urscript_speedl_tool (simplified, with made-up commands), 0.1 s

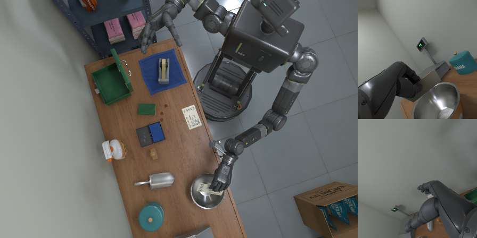R -54 691 330, 14 8 -99, -99 6 -13, 96, tips 15 -12 123, 21 106 124, 4 106 125, -13 107 122, -28 104 102. L 167 1139 -176, -30 66 -69, 25 75 61, 0, tips 16 -41 124, 21 -52 126, 4 -50 125, -12 -48 121, -28 -49 109. Camera 2155, 0 99 13, 100 0 0

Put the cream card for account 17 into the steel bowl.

right: speedl(in_tool([0.000, 0.000, 0.000, 0.00, 0.00, 0.00]), a=5)
right: rq_move(0)
right: set_thumb([0.000, 0.000, 0.000])
right: set_index([0.000, 0.000, 0.000])
right: set_middle([0.000, 0.000, 0.000])
right: set_ring([0.000, 0.000, 0.000])
right: set_little([0.000, 0.000, 0.000])
left: speedl(in_tool([-0.010, -0.004, 0.002, -0.03, -0.01, 0.03]), a=5)
left: rq_move(255)
left: set_thumb([0.000, 0.000, 0.000])
left: set_index([0.000, 0.000, 0.000])
left: set_middle([0.000, 0.000, 0.000])
left: set_ring([0.000, 0.000, 0.000])
left: set_little([0.000, 0.000, 0.000])
